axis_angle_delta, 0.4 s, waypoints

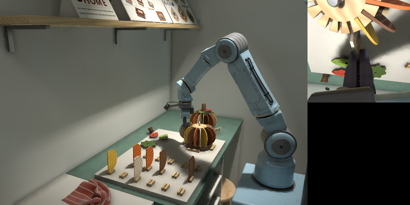R 488 -98 131, 0 -1 -100, -39 92 -1, 2. Base. Camera 47 1084 581, 45 -86 -26, -89 -46 0

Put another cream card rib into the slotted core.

position: -0.8 -0.4 -0.1; gripper: 0.0
base: 0.0 0.0 0.0
